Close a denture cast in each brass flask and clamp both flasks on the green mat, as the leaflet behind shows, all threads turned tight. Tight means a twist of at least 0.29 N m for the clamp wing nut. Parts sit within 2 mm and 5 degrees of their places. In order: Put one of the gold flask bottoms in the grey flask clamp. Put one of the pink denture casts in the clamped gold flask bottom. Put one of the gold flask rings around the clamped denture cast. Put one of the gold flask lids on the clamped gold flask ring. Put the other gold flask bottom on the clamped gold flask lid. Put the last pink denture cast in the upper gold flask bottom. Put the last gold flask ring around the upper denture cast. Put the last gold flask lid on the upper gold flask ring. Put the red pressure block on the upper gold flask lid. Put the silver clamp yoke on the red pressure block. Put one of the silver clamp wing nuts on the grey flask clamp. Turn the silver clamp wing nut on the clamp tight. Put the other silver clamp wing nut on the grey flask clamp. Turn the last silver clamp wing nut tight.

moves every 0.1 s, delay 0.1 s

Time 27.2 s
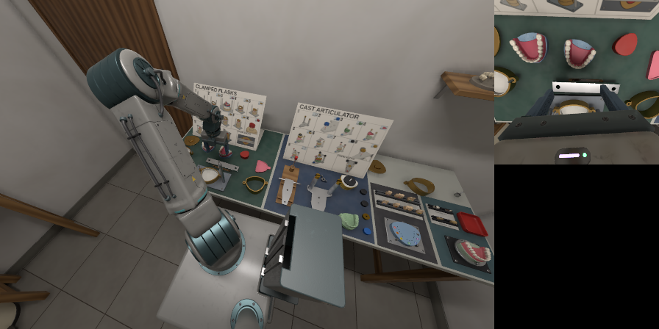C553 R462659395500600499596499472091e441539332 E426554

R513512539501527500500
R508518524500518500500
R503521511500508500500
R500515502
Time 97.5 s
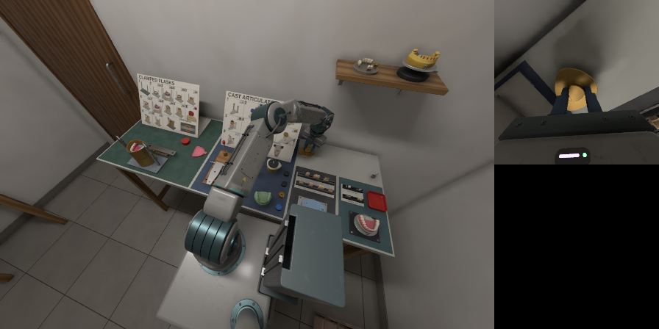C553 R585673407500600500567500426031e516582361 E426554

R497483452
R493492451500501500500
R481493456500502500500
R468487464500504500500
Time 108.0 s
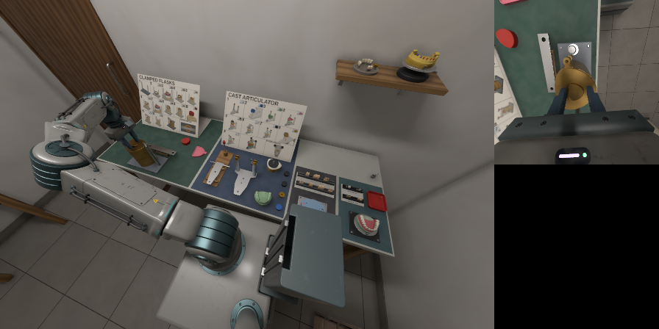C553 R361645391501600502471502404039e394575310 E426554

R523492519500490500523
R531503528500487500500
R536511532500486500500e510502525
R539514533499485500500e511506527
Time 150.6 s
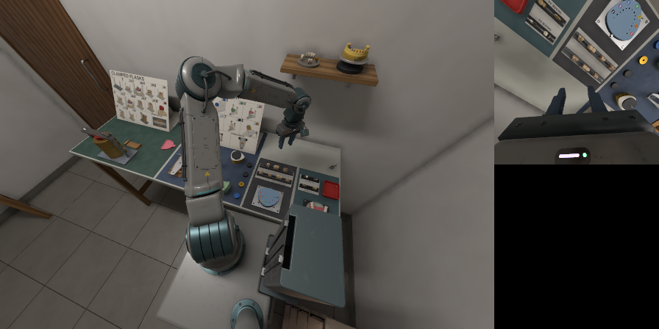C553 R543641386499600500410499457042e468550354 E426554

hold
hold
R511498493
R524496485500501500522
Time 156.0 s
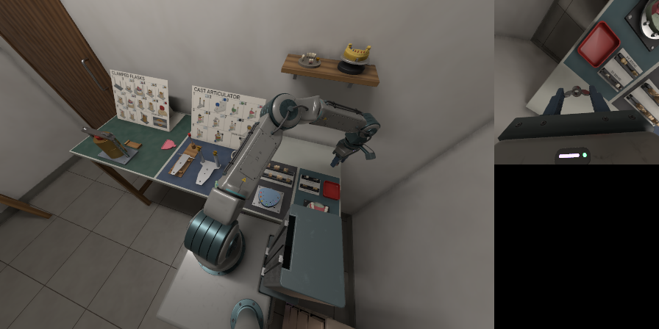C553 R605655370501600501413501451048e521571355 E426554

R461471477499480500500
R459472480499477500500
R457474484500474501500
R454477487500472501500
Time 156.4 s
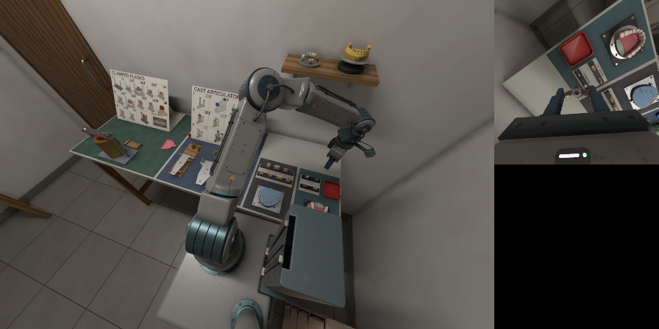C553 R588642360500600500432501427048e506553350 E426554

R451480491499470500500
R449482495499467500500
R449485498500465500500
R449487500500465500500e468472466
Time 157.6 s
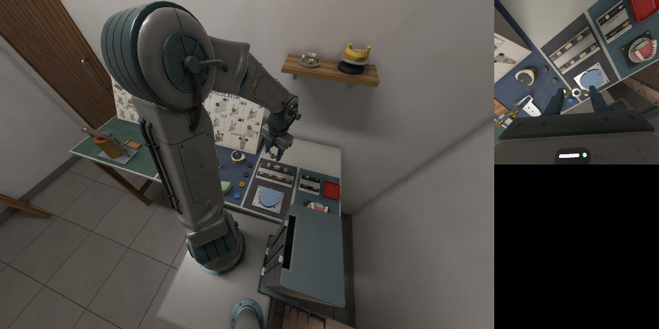C553 R522626360501600500572500430048e474518304 E426554

R448494508500463500500
R448494508500463500500
R448494508500463501500
R448494507500464501500
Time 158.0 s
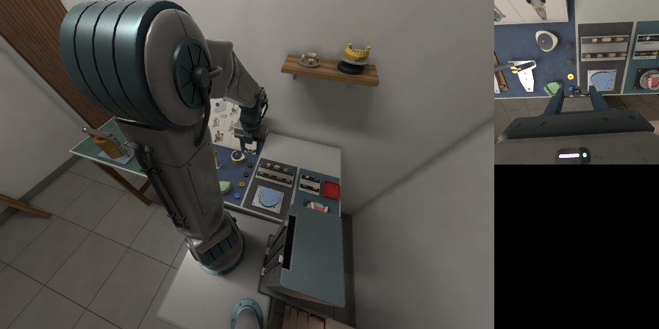C553 R499624364501600500598499479048e476516294 E426554

R448494507500464500500
R448494508500463500500
R448494508500463501500
R448495508500463501500
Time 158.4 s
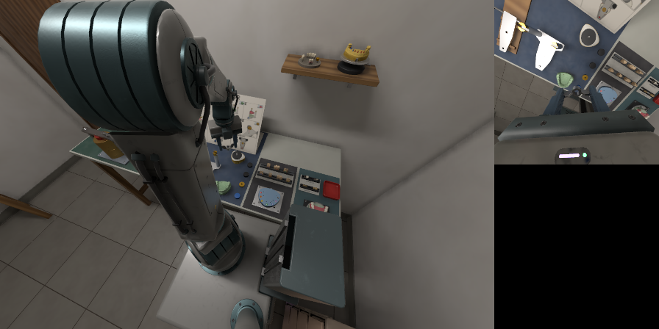C553 R477621367501600500594499534048e475516292 E426554

R448495508500463500500
R448494508500463500500
R448494508500463501500
R448494508500463501500
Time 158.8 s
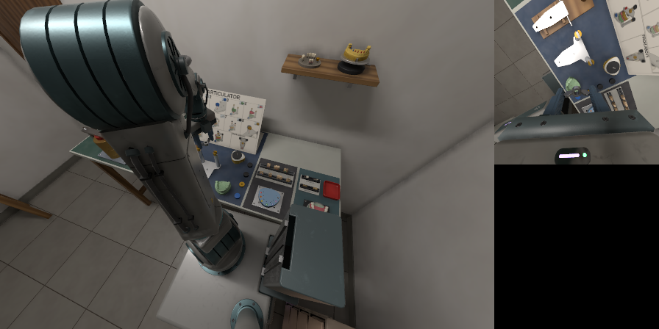C553 R454619370501600500562500579048e469516294 E426554

R450494507500465500500
R458495506500471500500
R469497505500478501500
R483498503500488501500
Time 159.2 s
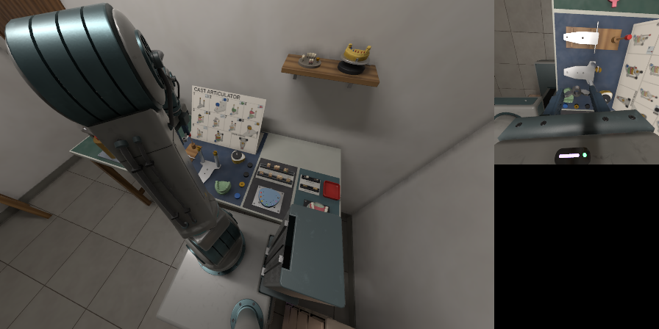C553 R433616373501600500515500599048e461518299 E426554

R495499501500496500500
hold
hold
hold
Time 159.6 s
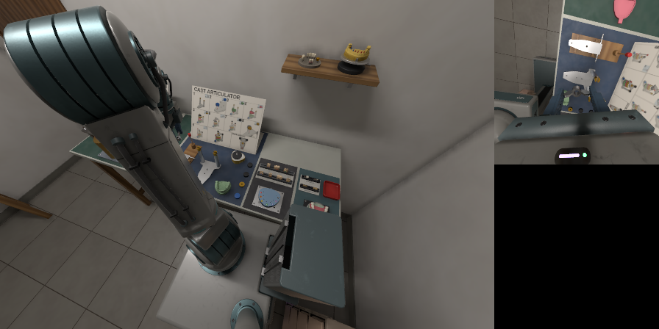C553 R429616373501600500504500600048e459519300 E426554

hold
B502500500
B507500500
B515500500
B523500500
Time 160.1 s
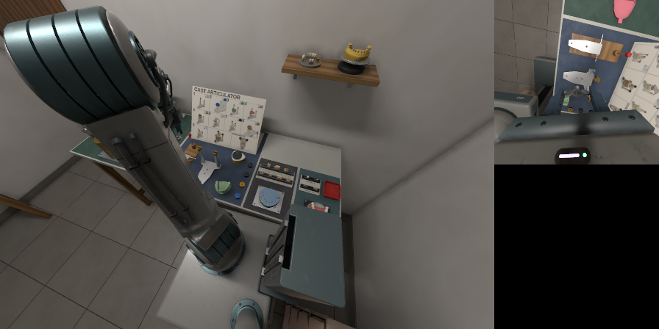C553 R429616373500600500504500600048e458519300 E426554

B531500500
B538500500
B545500500
B550500500
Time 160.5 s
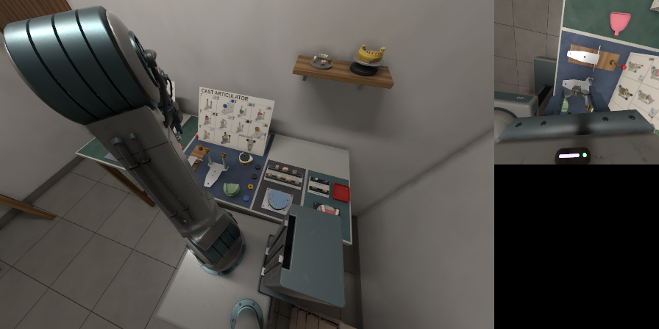C553 R429616373500600500505500600048e458519300 E426554

B556500500
B560500501
B565500501
B568500500
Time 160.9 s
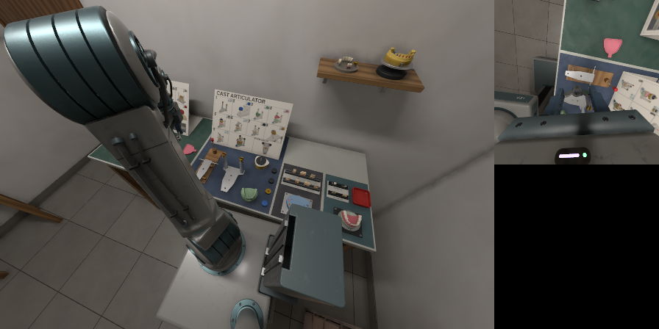C553 R429616373500600500504500600048e459519300 E426554

B570500500
B571500500
B572500500
B572500500
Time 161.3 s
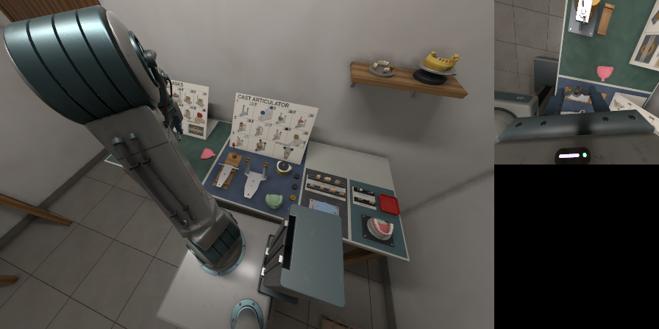C553 R429616373501600500505500600048e459519300 E426554

B571500500
B568500500
B565500500
B562500500
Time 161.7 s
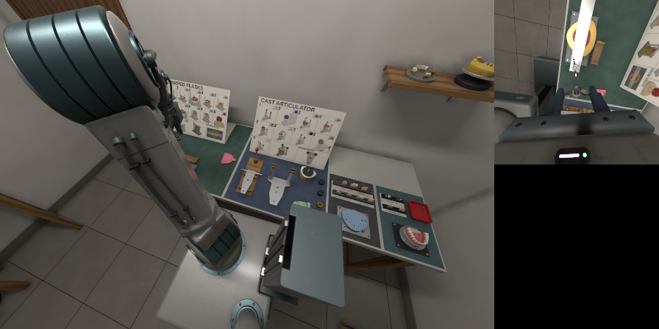C553 R429616373501600500505500600048e459519300 E426554

B558500500
B552500500
B546500500
B539500501
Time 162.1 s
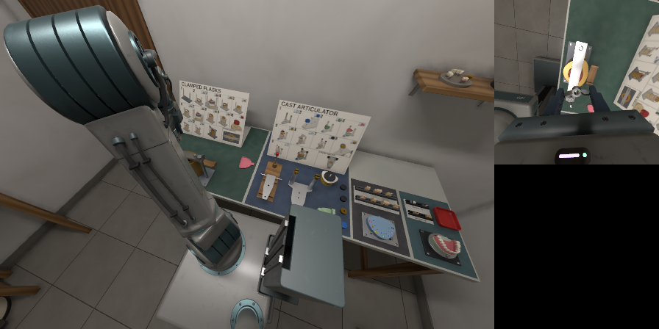C553 R429616373501600500505500600048e459519300 E426554

B532500501
B525500500
B518500500
B510500500
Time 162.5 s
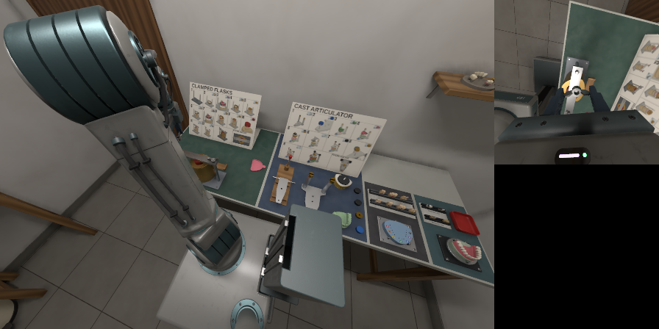C553 R429616373501600500505500600048e459519300 E426554

hold
hold
hold
hold
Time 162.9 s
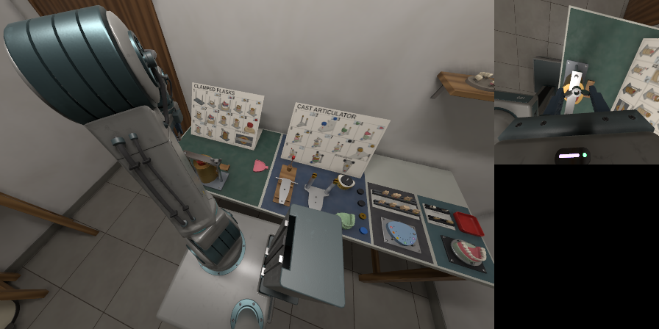C553 R429616373501600500505500600048e459519300 E426554

hold
hold
R500508500500489500500
R499517500500477500500
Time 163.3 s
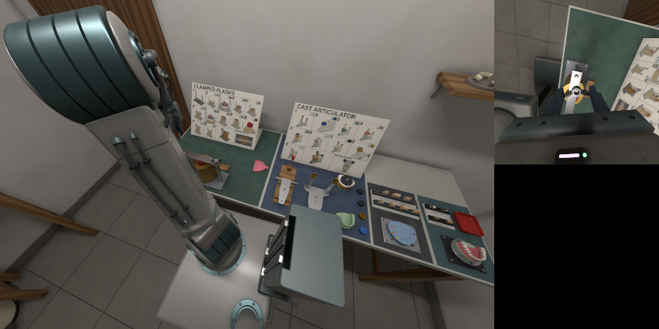C553 R429616373501600500505500600048e459519300 E426554

R499524500500469500500
R499527500500465501500
R499528500500471501500
R499525500500481501500
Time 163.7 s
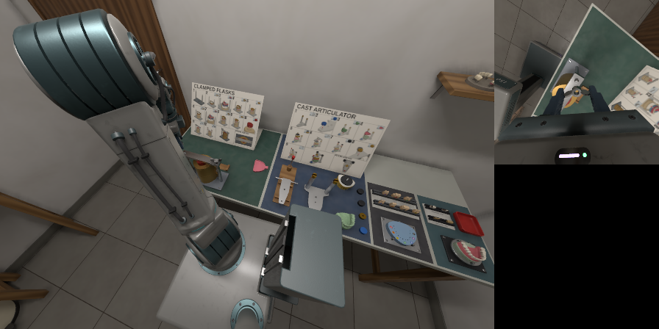C553 R429625373500600500463501593048e456520304 E426554

R500515500501491500500
hold
R500500499500500500500
hold
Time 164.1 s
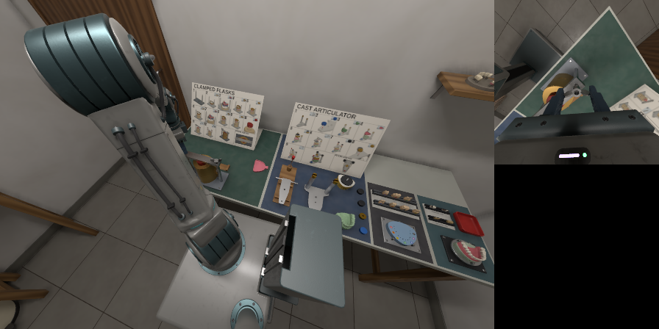C553 R428632373500600500447500585048e454522307 E426554

hold
hold
hold
R500502500
R500505500500500499500
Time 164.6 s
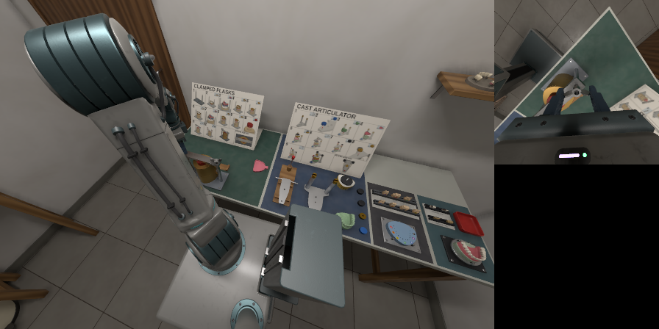C553 R428633373500600500447500585048e454522307 E426554

R500505500
R500503500
R500503500
R499504499
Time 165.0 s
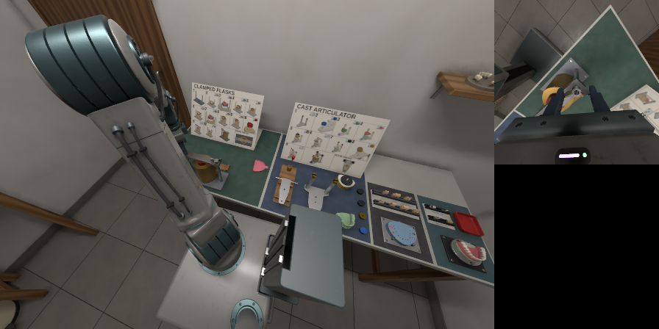C553 R428634373501600500447500585048e453522308 E426554

R499506499
R499507499
R500508500
R500510500
hold
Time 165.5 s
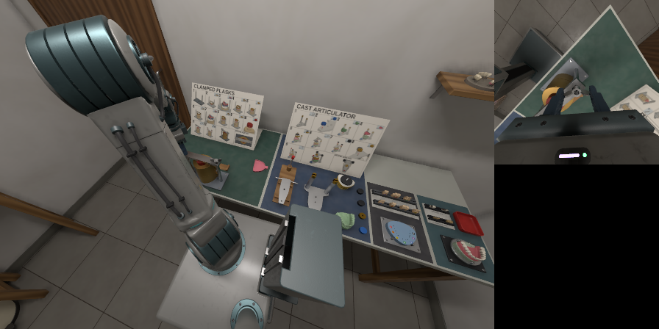C553 R428634374501600500447500585049e453522308 E426554

hold
hold
R500501500500508500500
R500501500500518500500
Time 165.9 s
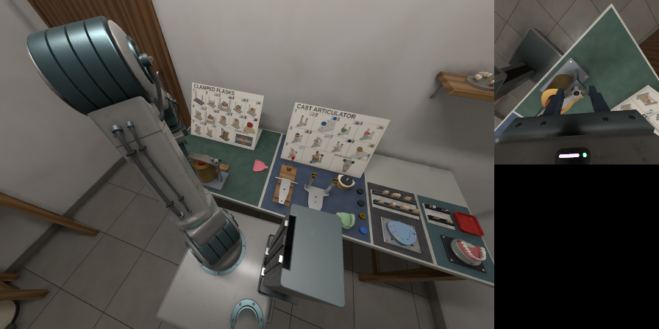C553 R428636373501600500448500586048e453523309 E426554

R500501500500531500500
R500501500500543500500
R500500501499548500500
R500500500499549500500
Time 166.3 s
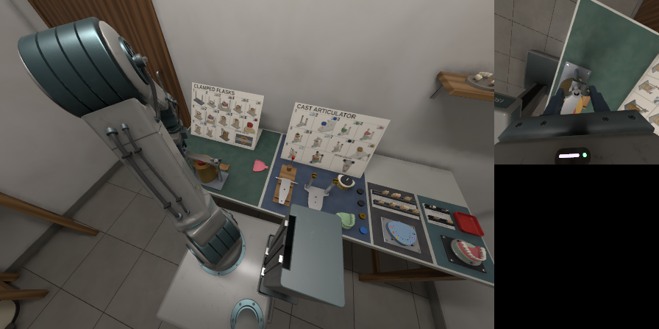C553 R428636373501600500497500600049e451523307 E426554

R500500500499550500500
R500500500499550500500
R499500500499549500500e486503496
R499500500499546500514
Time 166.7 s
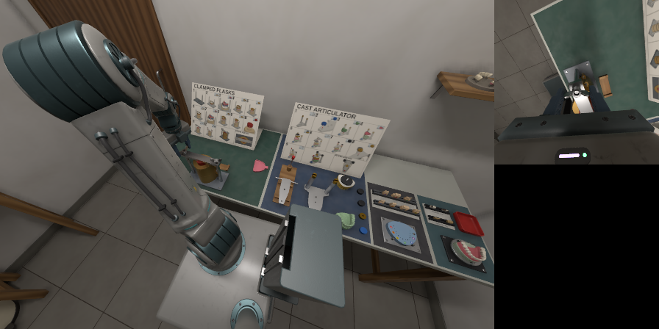C553 R429636373500600500565500576048e448523306 E426554

R499498500499529500500
R500496501
R498496508
R497496515500500500500
